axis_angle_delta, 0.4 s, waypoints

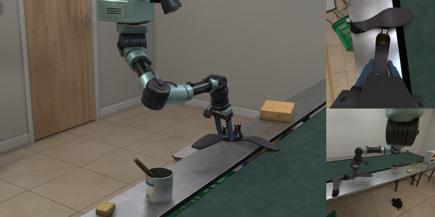R 356 212 71, 4 30 -95, 98 -22 -2, 42. Camera 1156 -1328 696, -56 78 -29, 81 58 1

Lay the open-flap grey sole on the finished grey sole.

position: 1.3 5.4 0.9; rotation: -0.07 0.05 -1.00 24.8; gripper: 3.2
